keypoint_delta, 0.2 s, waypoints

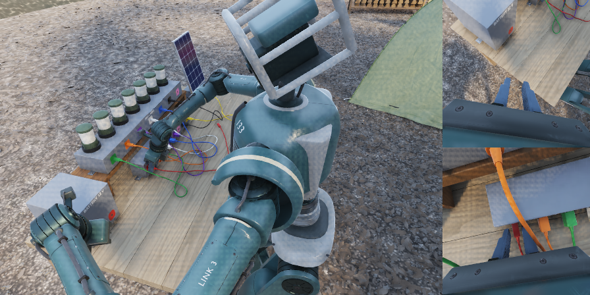R -318 769 894, -35 93 12, 31 -1 95, 25. L -328 590 418, -7 88 46, 99 1 13, 25. Base. Camera 813, -3 61 79, 100 5 0

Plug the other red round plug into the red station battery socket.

R501498500 L500500500 B500500500
